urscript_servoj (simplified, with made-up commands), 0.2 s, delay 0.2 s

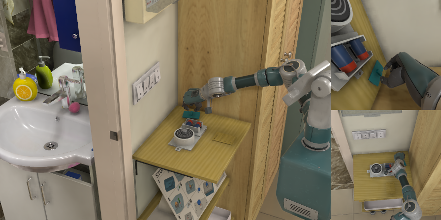R joints 105 52 -126 76 -117 30 -164, 710 -385 43, 24 -43 -87, 92 38 7, 11, tips 15 28 124, 15 65 125, 7 44 74, -10 40 66, -21 39 60. Torso joints 627. Base. Camera -216 1143 1155, 49 -69 -53, -82 -57 -1
servoj([1.8356, 0.9141, -2.2042, 1.3270, -2.0395, 0.5241, -2.8587])
rq_move(225)
set_thumb([0.015, 0.028, 0.124])
set_index([0.015, 0.065, 0.125])
set_middle([0.007, 0.044, 0.074])
set_ring([-0.010, 0.040, 0.066])
set_little([-0.021, 0.039, 0.060])
set_torso([0.627])
set_base([0.000, 0.000, 0.0000])

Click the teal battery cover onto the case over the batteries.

servoj([1.7969, 0.9116, -2.1970, 1.3118, -2.0723, 0.4917, -2.8242])
rq_move(243)
set_thumb([0.015, 0.033, 0.124])
set_index([0.015, 0.061, 0.125])
